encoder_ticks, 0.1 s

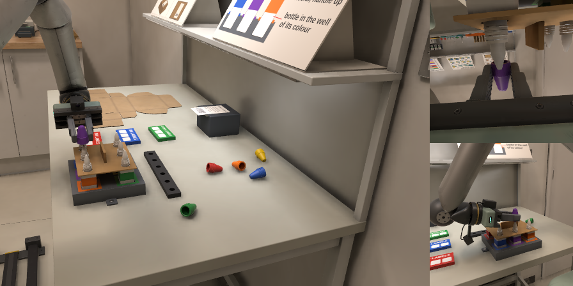R joints -34 41 22 111 -43 109 -8, 333 161 127, 0 -98 -21, 100 0 0, 25. Torso joints 468. Base. Camera 292 -695 465, 37 84 -39, 92 -38 5
1655,2518,2301,3315,1560,3292,1955,25,468,0,0,2048

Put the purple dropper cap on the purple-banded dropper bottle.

1647,2524,2291,3315,1562,3283,1957,15,468,0,0,2048
